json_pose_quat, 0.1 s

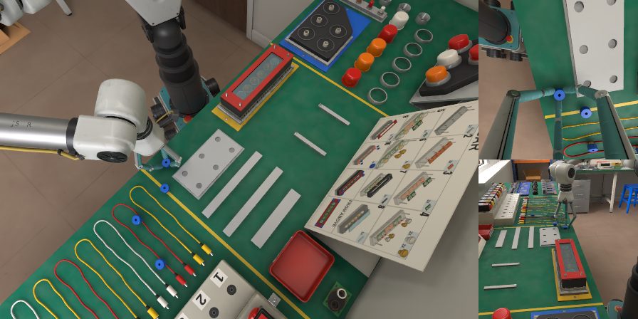R 426 -200 794, 0 0 -100, 94 -35 0, 20, tips 0 -14 199, 16 9 199, -14 8 199. Base. Camera 756 -139 1483, -31 17 -93, 50 87 -1
{"arm": {"position": [0.426, -0.200, 0.794], "rotation": [0.000, 0.823, 0.568, 0.000], "gripper": 0.020, "thumb": [0.000, -0.014, 0.199], "index": [0.016, 0.009, 0.199], "middle": [-0.014, 0.008, 0.199]}, "base": [0.000, 0.000, 0.000]}

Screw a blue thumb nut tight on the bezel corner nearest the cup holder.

{"arm": {"position": [0.426, -0.198, 0.813], "gripper": 0.005, "thumb": [0.000, -0.007, 0.196], "index": [0.006, 0.003, 0.196], "middle": [-0.004, 0.002, 0.195]}}
